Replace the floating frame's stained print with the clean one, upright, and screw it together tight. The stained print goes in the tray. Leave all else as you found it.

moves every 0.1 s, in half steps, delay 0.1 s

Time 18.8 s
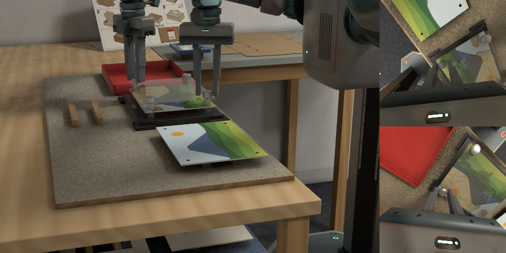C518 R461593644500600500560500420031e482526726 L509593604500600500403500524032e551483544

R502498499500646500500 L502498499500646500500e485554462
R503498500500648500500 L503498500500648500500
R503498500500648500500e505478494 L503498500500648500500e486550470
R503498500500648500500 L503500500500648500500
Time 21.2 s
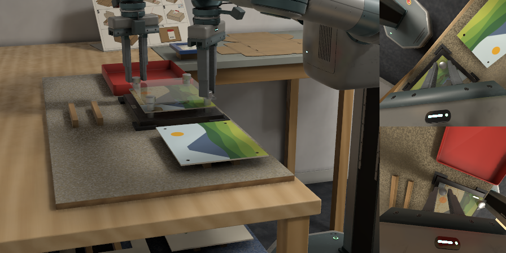C518 R461593644500600500593500537031e492497718 L509593604500600500451500413032e542522526

hold
R501498502500506500485 L501498502500506500485
hold
hold
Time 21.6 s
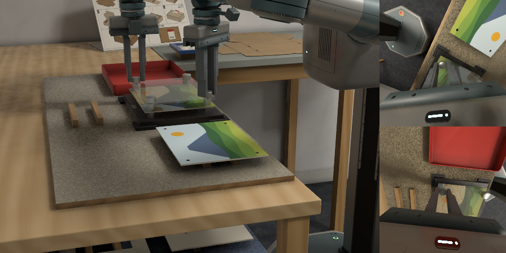C518 R461593644500600500598500522024e493495717 L509593604500600500438500422024e542524526

hold
R501498502500492500500 L503498500500492500500e501494502
R501498502500454500504 L503498500500454500500e502486503
R501498502500408500500 L503498500500408500504
R501498502500374500500 L503498500500374500500
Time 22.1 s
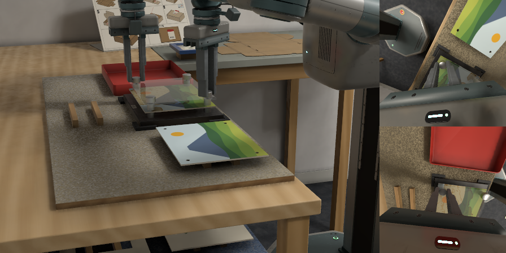C518 R461593644500600500596500528024e493495717 L509593604500600500443500418023e542523526

R501498502498358501500 L503498500500358500500e505476504
R501498502498354501500 L503498500500354500500
R501498502498352501500 L502498503500352500500e504468509
R501498502498352501500 L502498503500352500500
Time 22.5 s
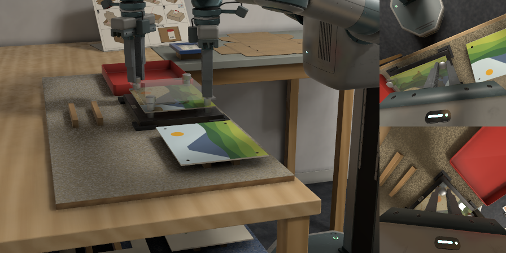C518 R461593644500600500552499586024e490502720 L509593604500600500513500401024e543519527

R501496502498352501500e484538509 L502498503500352500500
R501498502497352500500 L502498503500352500500e504470509
R501498502497352500500 L502498503500352500500
R501498502499352498500 L502498503500352500500e505468511
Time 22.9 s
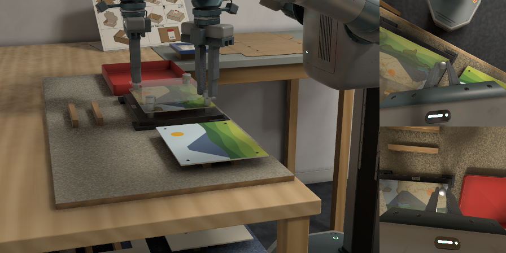C518 R461593644500600501471499596024e487508723 L509593604500600500582500443024e544513528

R501498502499352498500 L502498503500352500500
R503496500499352498500e488534504 L502498503500352500500e506464515
R503496500497352500500 L502498503500352500500
R503498500497352500500 L502498503500352500500
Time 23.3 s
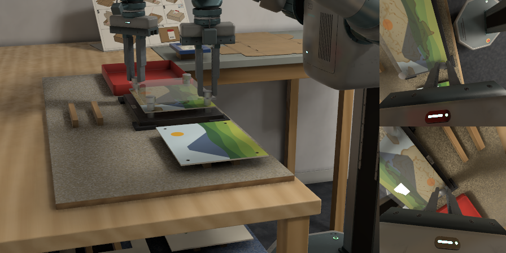C518 R461593644500600501410500543024e485514724 L509593604500600500597500523024e545508529

R503498500499352498500 L501498502500350500500e505464518
R503498500500352500500e492528499 L500498503500350500500
R503498500500352500500 L500498503500352500500
R503496500500352500500 L500498503500352500500e507458524
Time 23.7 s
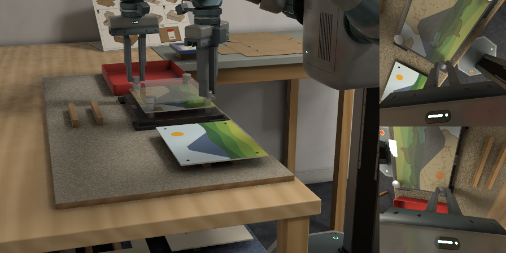C518 R461593644500600500407500462024e484518726 L509593604500600500548500588024e547501532

R503496500500352500500 L500498503500352500500
R503498500500352500500e494522499 L500498503498352501500
R503498500499352498500 L501498502498352501500
R503498500500352500500 L501498502498352501500e507452534
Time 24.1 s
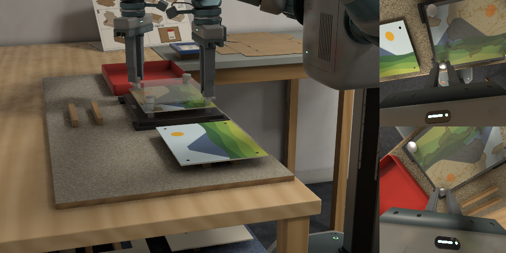C518 R461593644500600500466500406024e483522726 L509593604501600500467500594024e549494536

R503496500500350500500 L501498502498352501500
R503496500500350500500 L500498500498352501500e510448542
R503496500500358500500 L500498500498358501500
R501496502500398500500 L500498500500398500500
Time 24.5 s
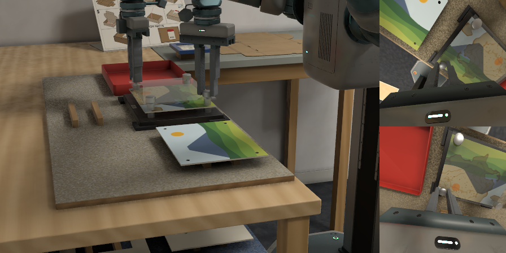C518 R461593644500600500547500412024e482526726 L509593604500600500408500539024e550486541

L500498500500442500500
R501498502500478500500
hold
hold
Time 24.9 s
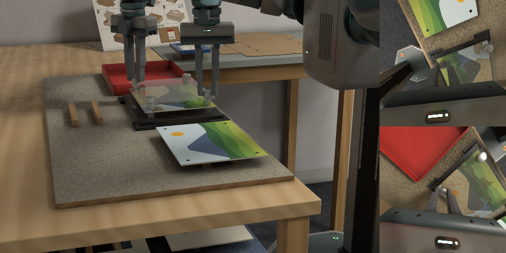C518 R461593644500600500581500441024e482528726 L509593604500600500400500495024e552482545

hold
R501498502500500500510 L503498500498502501510
R501498502500500500508 L503498500498502501508
L503498500
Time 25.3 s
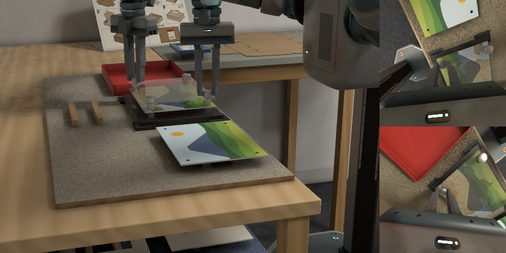C518 R461593644500600500581500441034e482528726 L509593604500600500400500494034e552482545

L503498500500500500500
R503498500500526500500 L503498500500524500500
R503498500500570500500e502488496 L501498502500570500500e491528477
R503498500500612500500 L501498502500612500500
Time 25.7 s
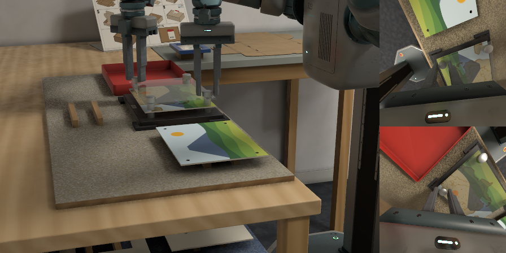C518 R460593644500600500580500439032e482528726 L509593604500600500400500497032e552482545

R503498500500636500500 L502498499502636499500e485552462
R503498500500644500500 L502498499500644500500
R503498500500646500500 L502498499500646500500
R503496500500648500500e504480495 L503500500500648500500e485554469
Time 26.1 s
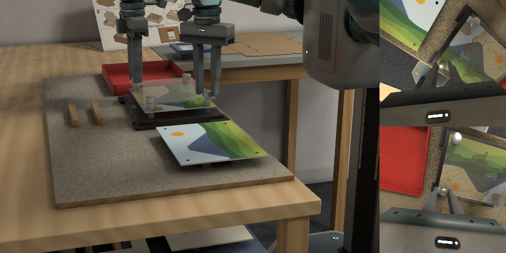C518 R461593644500600500524500403032e482525726 L509593604500600500420500560032e550488539

R503498500500648500500 L503500500500648500500
R503498500500648500500 L501500502500648500500
R503498500500648500500e505476494 L501498502500648500500e485548479
R503498500500648500500 L501498502500648500500
